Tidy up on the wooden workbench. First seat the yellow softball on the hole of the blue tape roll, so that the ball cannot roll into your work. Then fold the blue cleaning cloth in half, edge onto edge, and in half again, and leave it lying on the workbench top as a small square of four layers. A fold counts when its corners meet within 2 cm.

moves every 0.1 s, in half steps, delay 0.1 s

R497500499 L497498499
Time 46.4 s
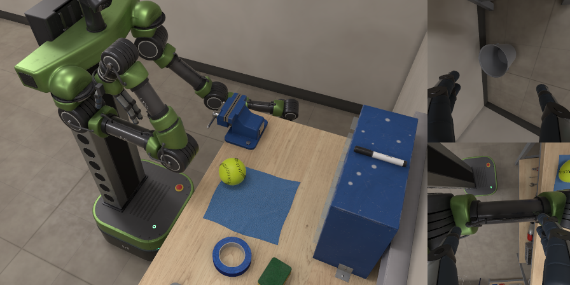C548 R420700466499600500590501457126t500425646i512574647m488574647e466723442 L591857570548588495421545542126t500575645i512426647m488426647e493786577

R497496499 L498494501
R497488499e500494500 L498486501e504486499
R497476499e500480500 L498474501e504474499
R496462501e500468500 L498460501e504458499
R496450501e501456502 L497448499e503448498
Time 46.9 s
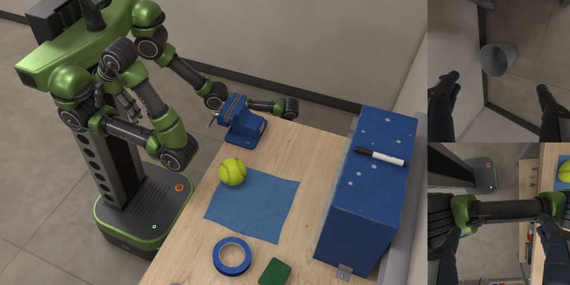C548 R420699465499600500590501457126t500425646i512574647m488574647e466721442 L591855570547588495421545542126t500575645i512426647m488426647e493785577

R497438502e501444502 L497436499e502442499
R498432501e501436502 L497430499e502440499
R498434501e500438500 L497432499e502440499
R497438499e500444500 L497438499e504440499
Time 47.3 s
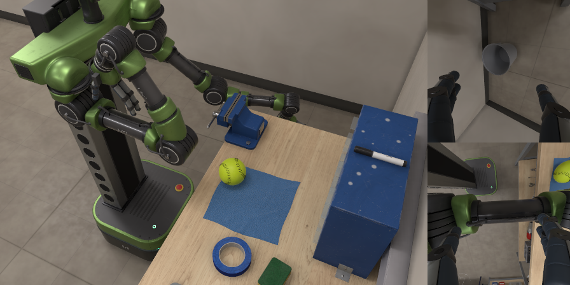C548 R420688466499600500590501457126t500425646i512574647m488574647e466710442 L591845570548588495421545542126t500575645i512426647m488426647e493775577

R497442499e500446500 L498440501e504440499
R497446499e500450500 L500444500e504440499
R497444499e500448500 L500442500e504442499
R497446499e500450500 L497444499e504444499
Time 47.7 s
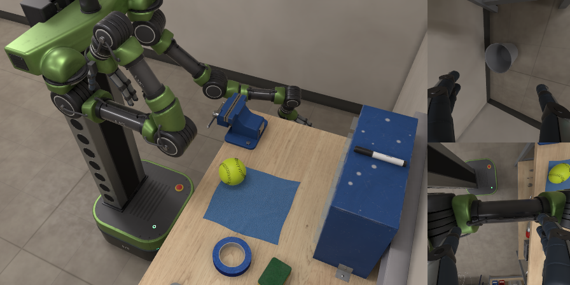C548 R420679466499600500590501457126t500425646i512574647m488574647e466701442 L591835570548588495421545542126t500575645i512426647m488426647e493766577

R497446499e500452500 L497444499e503442498
R496446501e500450500 L497444499e503440498
R496444501e500448500 L498442501e504440499
R496446501e500450500 L498444501e504440499
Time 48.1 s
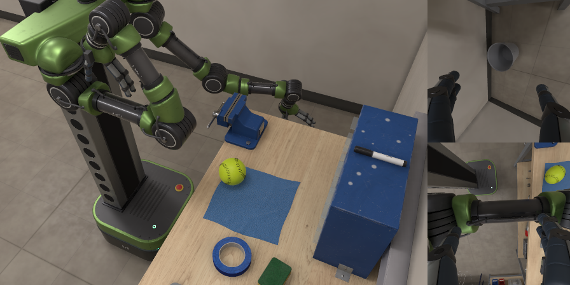C548 R420671466499600500590501457126t500425646i512574647m488574647e466694442 L591828570548588495421545542126t500575645i512426647m488426647e493759577

R497446499e500452500 L498444501e504440499
R498444501e500450500 L497442499e504440499
R498442501e501448502 L497440499e504440499
R497444499e501448502 L497442499e503440498
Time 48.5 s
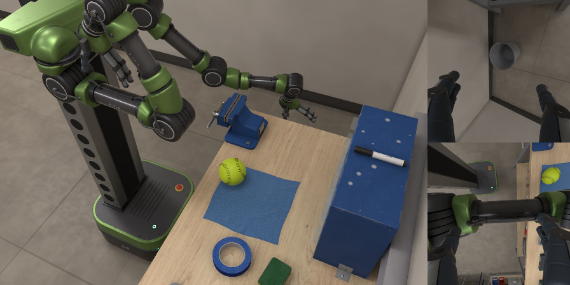C548 R420661466499600500590501457126t500425646i512574647m488574647e466683442 L591818570548588495421545542126t500575645i512426647m488426647e493748577

R496444501e500450500 L497444499e504440499
R496446501e500450500 L498444501e504440499
R497448499e500454500 L498446501e504440499
R497456499e498462501 L498454501e506438498
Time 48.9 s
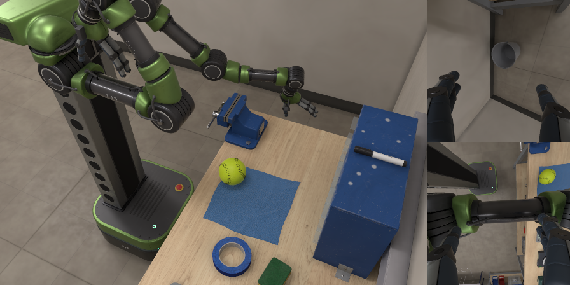C548 R420653466499600500590501457126t500425646i512574647m488574647e466674442 L591809570548588495421545542126t500575645i512426647m488426647e493739577

R497468499 L497468499e506450498
L497482499
hold
hold
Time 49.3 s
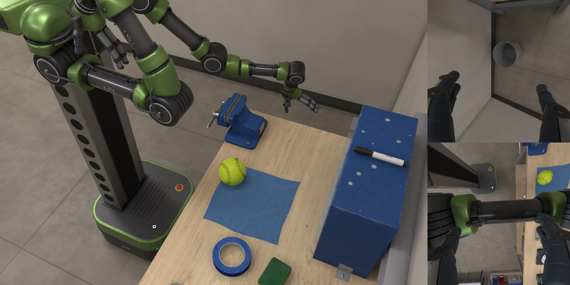C548 R420648466499600500590501457126t500425646i512574647m488574647e466671442 L591805570547588495421545542126t500575645i512426647m488426647e493733577

hold
hold
hold
R504506509504506499500t500504500i500496500m500496500 L508488497501510497500t500495500i500505500m500505500
R512512518510512500500t500509503i500493502m500493502 L517482493502520496500t500488500i500512500m500512500
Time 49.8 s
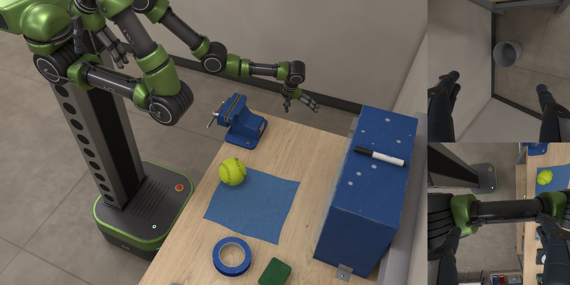C548 R420648466499600500590501457126t500425646i512573647m488573647e466670442 L591804570548588495421545542126t500575645i512426647m488426647e493734577

R524520527516520501500t500502500i500498500m500498500 L531472489504534495500t500488500i500512500m500512500
R530526533520524501500t500509503i500493502m500493502 L536468485504542495500t500489500i500511500m500511500
R538528537523528501500t500521504i500484504m500484504 L538464481505548497500t500489500i500511500m500511500
R542530539524532500500t500501500i500499500m500499500 L537462480507550495500t500489500i500511500m500511500
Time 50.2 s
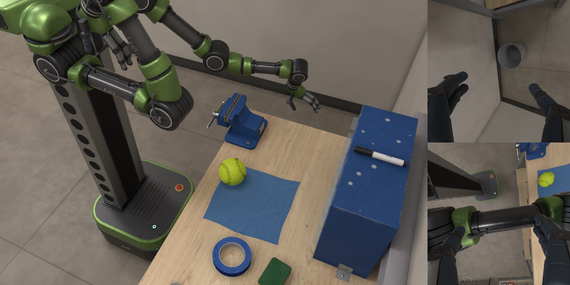C548 R425652471499599510584506446107t500439649i512563649m488563649e465678443 L597800568548587487433546559099t500559646i512443647m488443647e497730577

R544528540526534502500t500505500i500495500m500495500 L533460477508552497500t500489500i500511500m500511500
R546528539524534503500t500486495i500510496m500510496 L529460475509552496500t500489500i500511500m500511500
R549526537524534503500i500508497m500508497 L525460476509552496500t500489500i500511500m500511500
R553524534524536503500t500490497 L521462474509552496500t500489500i500511500m500511500
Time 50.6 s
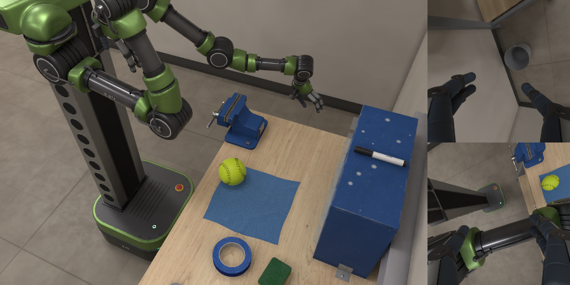C548 R432656477500598521574515434112t500435647i512564648m488564648e464685443 L602795564545587478451544575075t500546646i512455647m488455647e500727576

R553524531523536501500t500496499 L518462473511550498500t500489500i500512500m500512500
R555524528521536503500 L517462471511550498500t500488500i500512500m500512500
R557524526519536504500 L514462471512550499500t500488500i500512500m500512500
R559524523519538504500 L508462470512550499500t500487500i500513500m500513500
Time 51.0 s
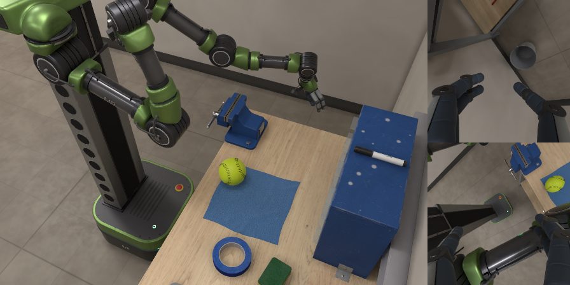C548 R442660483504594534557526422123t500429645i512569646m488569646e461697444 L605788559538588471478539589043t500531646i512470647m488470647e503723574

R562524520518538505500 L506464467513550501500t500494500i500505500m500505500
R565524516518538505500 L505462468513550501500t500490497i500508498m500508498
R565526514518538505500 L501464466513550501500t500496500i500504500m500504500
R566526511516538506500 L500464464513552501500t500491497i500507498m500507498
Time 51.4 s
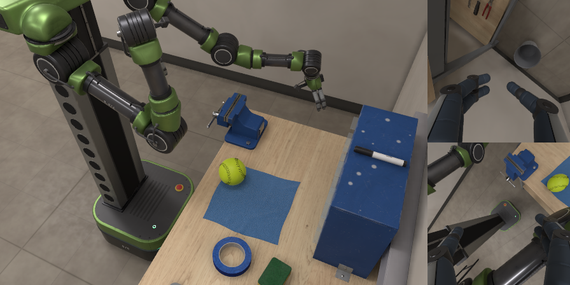C548 R453664486508591542539535415124t500429645i512569646m488569646e458705446 L606783554528590468503533594023t500520645i512480646m488480646e505720572

R567528505516538506500 L496464462514552500500t500481492i500515495m500515495
R569530501515538507500 L496464462514550500500t500497499i500503499m500503499
R569534499513540508500 L492464460514550500500t500493497i500507498m500507498
R570538496510540508500 L491464458514550500500t500511505i500493503m500493503
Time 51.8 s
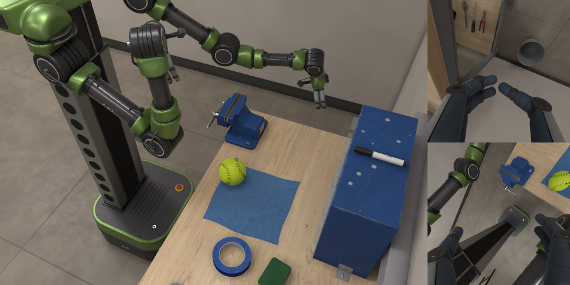C548 R463668487513588546522543412124t500429645i512569646m488569646e455712448 L606779549520593468527526593005t500510641i512488644m488488644e505718569

R570540493508540509500 L487464453514550500500
R571544487508540509500 L486464454514550500500
R572548485507540510500 L481464450517550500500
R571552480505540511500 L479464449516550499500
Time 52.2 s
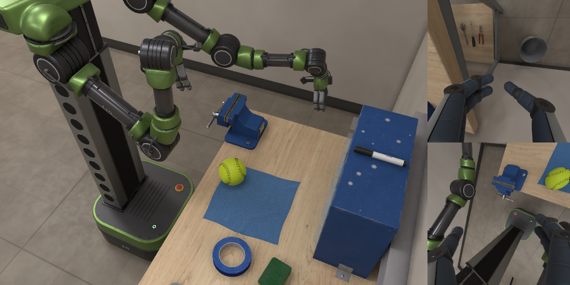C548 R475675486518586547500548412124t500429645i512569646m488569646e451719451 L604773542511595471552519584019t500518645i512483646m488483646e505717566

R569556477503540512500 L476464444516550499500
R568560473501540512500 L472466442514550500500
R567566471499540513500 L468466439514550500500
R565570468497540514500 L466466436514550500500
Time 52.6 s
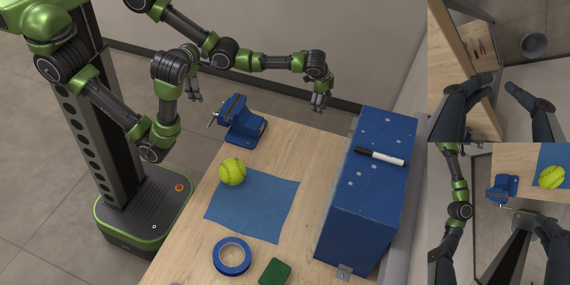C548 R489686481523587544475549416124t500429645i512569646m488569646e446727455 L600767531503598479575512565020t500519645i512482646m488482646e503718560

R563576464496540515500 L462466434513550498500
R560578464493538515500 L458466432513550498500
R556584462491536516500 L451466429513550498500
R552588459488536518500 L446468428513550498500
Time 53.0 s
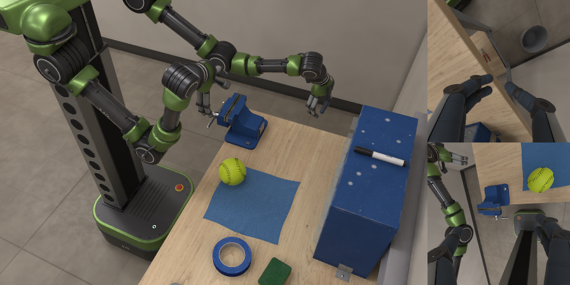C548 R499699475523590536453543423124t500429645i512569646m488569646e442732458 L594762521499599486590507543020t500519645i512482646m488482646e500720555

R547592456486536519500 L441468424512550497500
R543596453485534520500 L435468423511550498500
R539600454482532520500 L430468422509552496500
R532602454480530521500 L423470419508552497500
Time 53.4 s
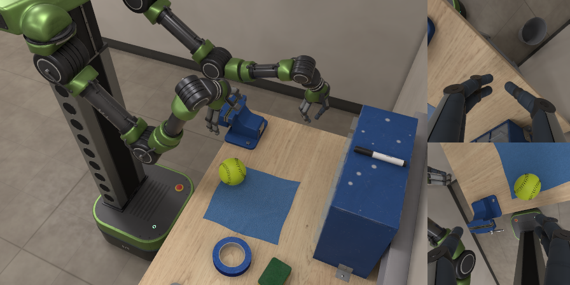C548 R507714468518595526435531431124t500429645i512569646m488569646e438736462 L585758508498600493599503516020t500519645i512482646m488482646e495723550

R526602453478528520500 L417470421508552497500
R520602455476526521500 L411472423508552497500
R516598455476522521500 L406472426507550495500
R509590460476520521500 L404476430505548497500
